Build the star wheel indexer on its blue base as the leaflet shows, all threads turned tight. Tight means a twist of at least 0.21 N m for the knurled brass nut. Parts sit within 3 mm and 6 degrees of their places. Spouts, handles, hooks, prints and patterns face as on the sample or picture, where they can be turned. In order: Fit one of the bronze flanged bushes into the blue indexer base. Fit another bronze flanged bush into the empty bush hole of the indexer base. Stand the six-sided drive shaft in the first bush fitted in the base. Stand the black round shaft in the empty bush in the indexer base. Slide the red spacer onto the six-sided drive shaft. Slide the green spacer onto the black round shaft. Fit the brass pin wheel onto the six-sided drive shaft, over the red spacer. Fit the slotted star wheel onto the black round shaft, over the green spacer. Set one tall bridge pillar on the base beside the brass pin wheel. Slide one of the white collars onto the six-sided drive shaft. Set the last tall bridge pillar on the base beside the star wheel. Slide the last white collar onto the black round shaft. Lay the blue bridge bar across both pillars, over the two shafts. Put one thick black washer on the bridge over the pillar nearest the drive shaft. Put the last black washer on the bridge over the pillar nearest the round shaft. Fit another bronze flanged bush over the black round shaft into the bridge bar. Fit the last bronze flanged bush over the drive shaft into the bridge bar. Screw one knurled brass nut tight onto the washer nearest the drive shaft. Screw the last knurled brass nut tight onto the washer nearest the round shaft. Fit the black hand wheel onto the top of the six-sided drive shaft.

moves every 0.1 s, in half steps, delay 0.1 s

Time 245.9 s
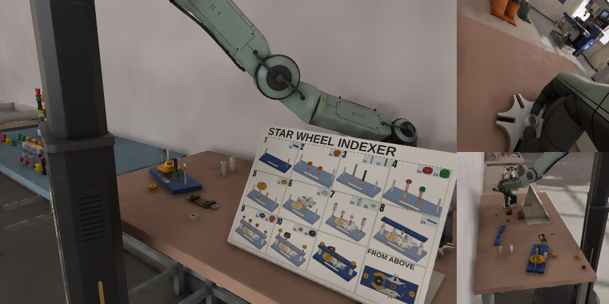C516 R613609438500600500515500401012t523529629i525568631m508552589r487548579e527515466

Rt501511496i502491495
Rm500500496r500500496
Rt500507496m500500496r500500497
Rt499506496m500500496r500500497
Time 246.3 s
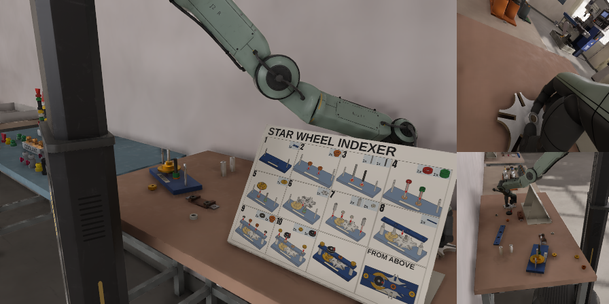C516 R613609438500600500515500401008t524534629i525571631m508552585r487549575e527515466

Rm500500496r500501497
hold
R499498502500502500500i501488494m500500496r500501497
R499490504500504500500
